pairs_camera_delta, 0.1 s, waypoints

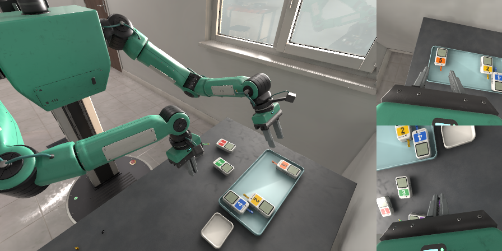R 15 154 652, 26 81 52, -69 53 -48, 5. L 316 51 691, 42 88 23, -70 48 -53, 51. Camera 589, -2 -78 -63

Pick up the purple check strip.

R: position x=-9 y=-3 z=+6 rotation rx=-1.5 ry=+20.4 rz=+20.7 grip=-5 | L: position x=-3 y=-5 z=+0 rotation rx=+0.2 ry=-0.1 rz=+0.2
